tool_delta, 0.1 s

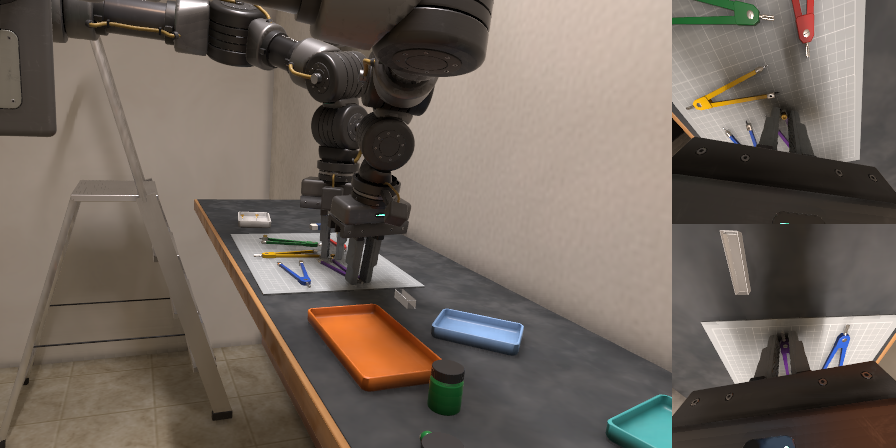R 50 240 771, -9 98 16, -87 0 -50, 15. L 9 233 869, 0 100 0, 98 0 -19, 14. Base. Camera 257, 1 21 98, 100 -6 0

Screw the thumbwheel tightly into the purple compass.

R500500500500500500494 L500500500500500435500 B500500500
